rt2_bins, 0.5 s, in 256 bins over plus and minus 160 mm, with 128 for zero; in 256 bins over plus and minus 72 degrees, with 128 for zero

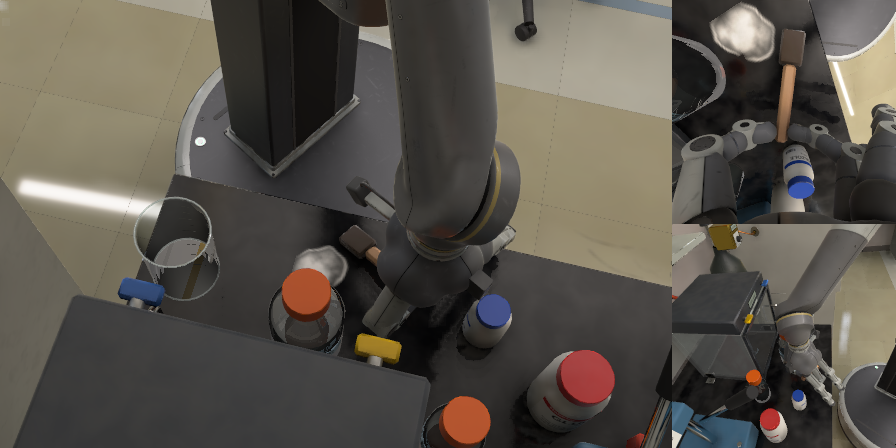R 407 -291 39, -2 4 -100, -3 100 4, 13, tips 0 -21 157, 30 116 164, 0 15 160, -30 116 164. Camera 547 -603 920, -27 31 -91, 72 70 3

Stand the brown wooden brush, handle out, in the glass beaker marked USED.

0 101 135 169 127 139 121 239 128 128 128 128 128 128 128 128 128 128 128 128
